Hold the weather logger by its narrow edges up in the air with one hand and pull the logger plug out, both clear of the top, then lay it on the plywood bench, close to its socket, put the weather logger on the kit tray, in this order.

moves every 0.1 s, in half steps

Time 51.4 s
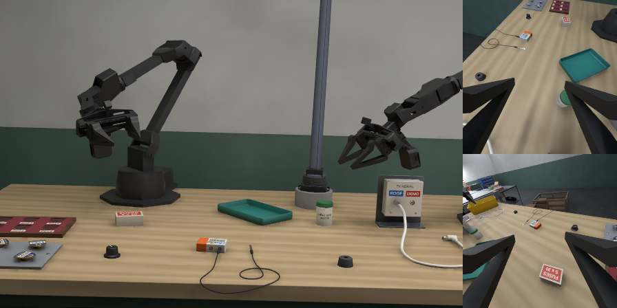C509 R441551585557538427420508441066 L566559574428567483482506598066

R497494497498500501500 L496486498498500504500
R502496493500496500500 L494486492496502501500
R508500488503490500500 L492484484492508496500
R515504480508480501500 L489484468485514489500
R521508472513472503500 L482482453482520484500
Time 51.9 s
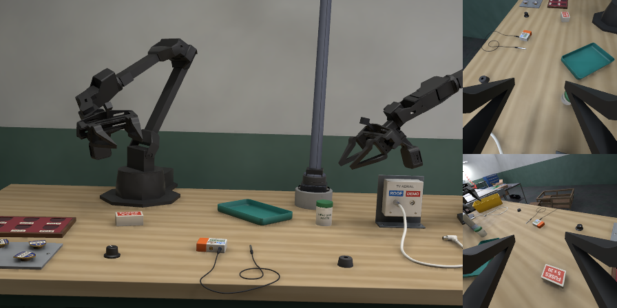C509 R443552583562540433424511436066 L566560571430570483488513599066

R526510463517466504500 L480482444480524482500
R530514457516462507500 L480484438482528481500
R534516454517460512500 L479482437483532483500
R537518451517460514500 L479480434484534484500
R542518447514460517500 L478478435486538486500
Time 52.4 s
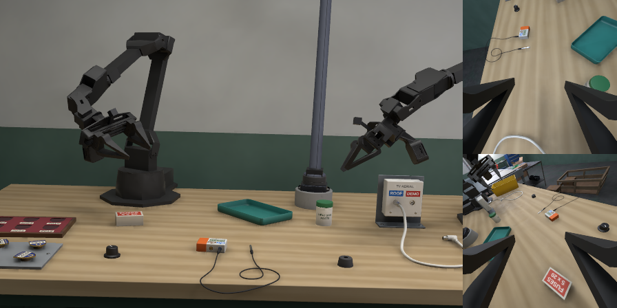C509 R450556575575552458443518420066 L563559559438578488515527595066

R544520446512460521500 L476478437488540489500
R547522441509460524500 L476480439489542493500
R551522432506462526500 L476482442489542496500
R557526425503464529500 L476482442490544500500
R563528419498466533500 L477480444491544502500
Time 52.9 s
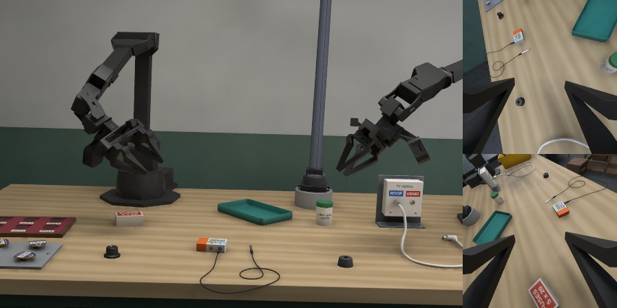C509 R461563564573566483463517409066 L560559548442582500547533582066

R568534416495468535500 L480480444492544506500
R570536409491468536500 L483478444492544509500
R573536403488472536500 L482478447490544513500
R575534399484474537500 L481480448490544513500
R575542405485478536500 L481480451490542516500
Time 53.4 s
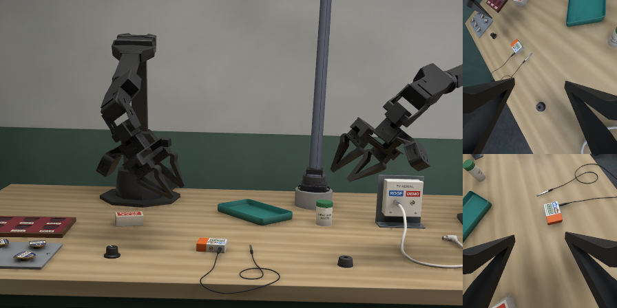C509 R475572546556583494480507402066 L557559538441580515569540560066

R570554419487482534500 L483480454491540518500
R560560440490486529500 L484478459491536518500
R548556461492488525500 L486478465491530518500
R532538476494492518500 L488478476493520514500
R519518485
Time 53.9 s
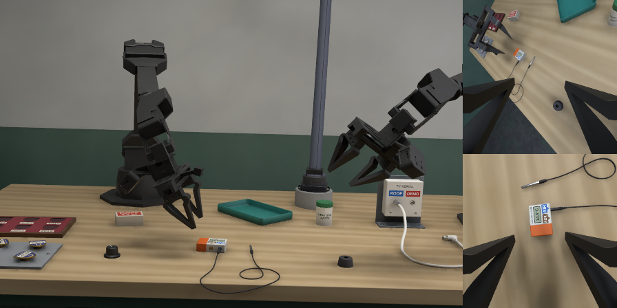C509 R485584538540591497489501401066 L555558531439576524577548542066

L492480494498504507500
L492480496
R503488487496500498496
R510496490493500501500
R518512490488498502500
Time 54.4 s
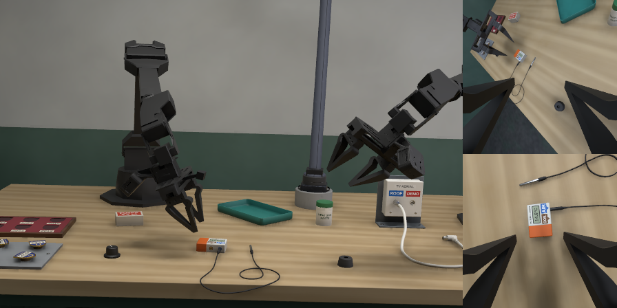C509 R485586538539592496489500401062 L555558531439575525577549541066

R529526494485496504500
R537540501488494505494
R534540500491494505500
R526534497
R515524496
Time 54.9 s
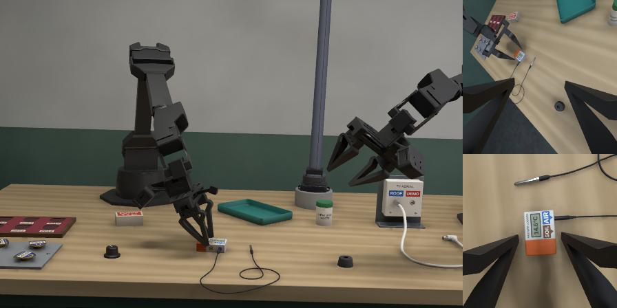C509 R491594538536593492492494400056 L555558531439575525577549541066

hold
hold
R505496496496500498460
R503494497496500498460
R503494497497500500460
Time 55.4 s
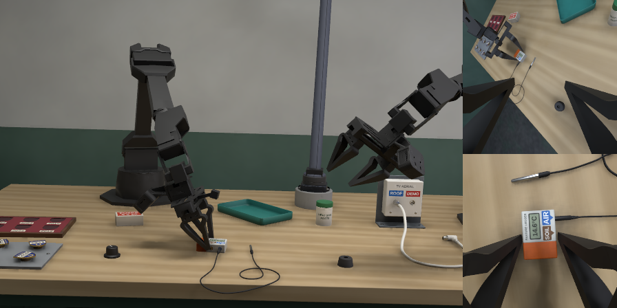C509 R491595537536593491492493401043 L555558531439575525577549541066

R503492497497500500460
R505492496497500500460
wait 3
R506472498497498500500 L479486494497506505464
R513452500497496500500 L462490492496510508500
R531428503497488497500 L448496494495514509500
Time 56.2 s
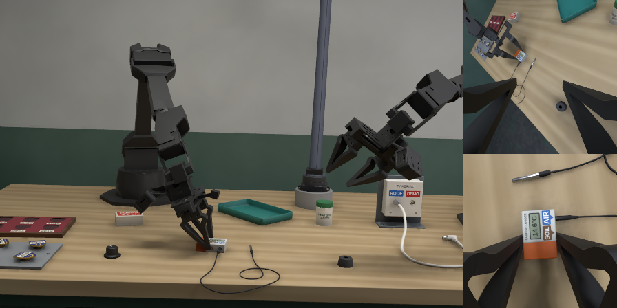C509 R491595538536593492492495400040 L553559530439575526577549540056

R555406504492480494500 L438496497493514511500
R580396506490472490500 L433496501493514514500
R597400514487466490500 L432496502493516514500
R604404516488464489500 L436498501493516514500
R602404517488464489500 L439502501495516512500
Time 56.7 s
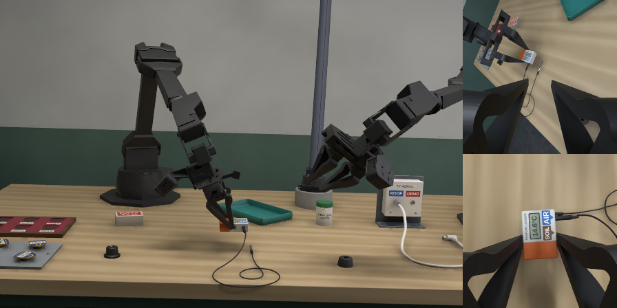C509 R505584542539592499510495401040 L541563530438572530578555530030

R590412512490470490500 L443506506495514512500
R573430507492474491500 L445508512496514511500
R549450503494484492500 L449510516496516508500
R527470498 L451510519496514508500
L464502516498512507500
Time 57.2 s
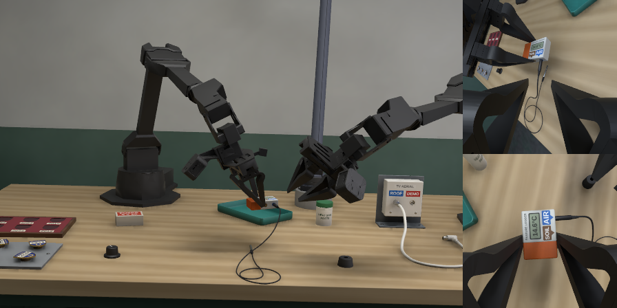C509 R517575544542591503525491404040 L532569532438571535579558522030

hold
hold
hold
L486482501492504506494
L477488506488508507500
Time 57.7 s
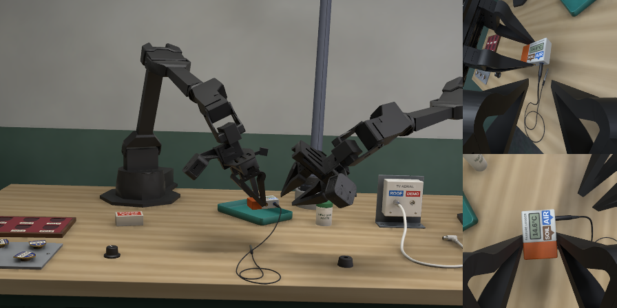C509 R518574544542590502525491404040 L530571533439570537579558520026

L468496511485510507500
L463500515485510507500
L466500515487508506500
L472498510
L480492504
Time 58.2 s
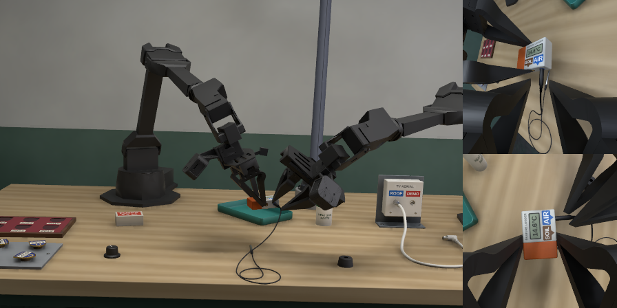C509 R518574544542590502525491404040 L525575536441572536579560511024

hold
L491480495
L492476494497500505476
L493476495
L493478495497500505500
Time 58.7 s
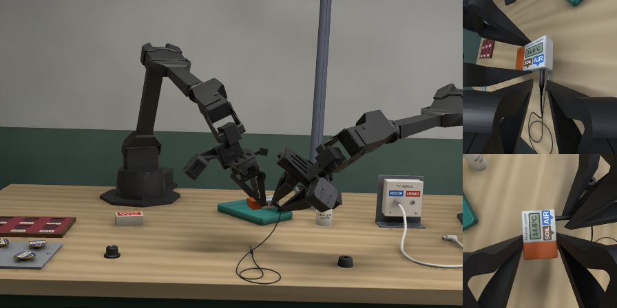C509 R518574544542590502525491404040 L524576537440572535579560511013

L495478497
hold
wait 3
R507486505 L495476494
R504488515 L497476487
R502488524 L501476479
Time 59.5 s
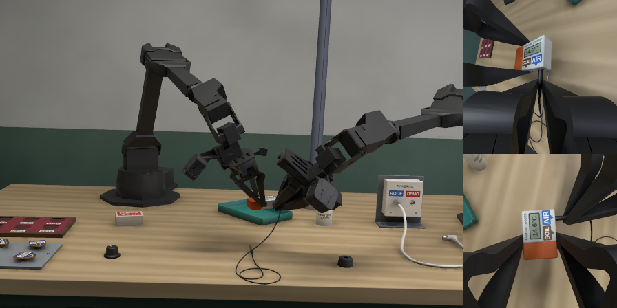C509 R517575544543590503525491404040 L524577537441573535580560510005

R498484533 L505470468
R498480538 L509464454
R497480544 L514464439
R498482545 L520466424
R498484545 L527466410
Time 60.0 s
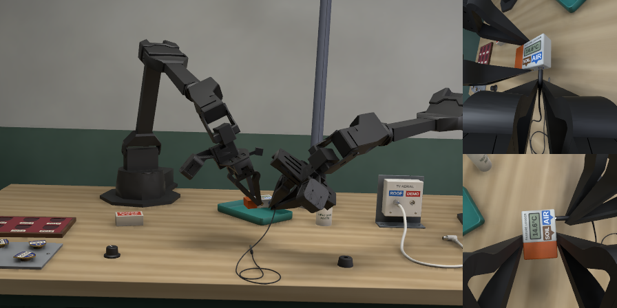C509 R515575549543590501522491403040 L522577540443572539580559506005

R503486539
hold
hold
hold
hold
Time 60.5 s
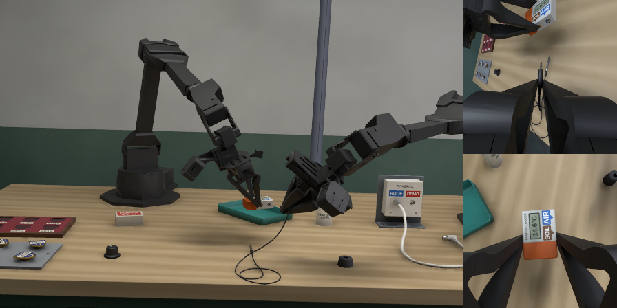C509 R515577555542591504526493404040 L527575528440572535579560511006

hold
hold
R507474521 L489486515494500499500
R511478548 L481498536492502496500
R517482577 L471508563487504490500
